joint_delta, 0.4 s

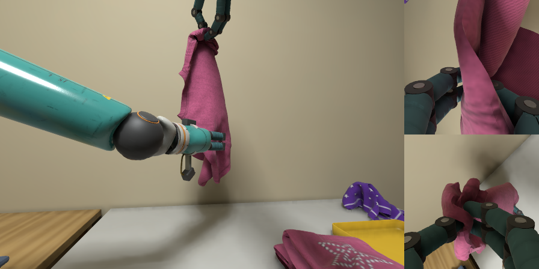R joints 115 14 -1 49 13 -113 154, 625 -72 567, 63 0 -77, -52 -74 -43, 0, tips 0 -12 143, 12 -1 145, -12 0 146. L joints 99 39 -96 92 -21 -35 34, 640 -91 291, 76 -64 -7, 64 77 1, 0, tips 0 10 146, 12 -6 147, -12 -5 147. Torso joints 481. Base. Head -6 0. Camera 198 -9 310, 99 -10 0, -10 -99 0

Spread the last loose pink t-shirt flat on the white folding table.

R500500500500500500501500t500524486i500482488m500479487 L524533489524530533492500t500467480i500525486m500525486
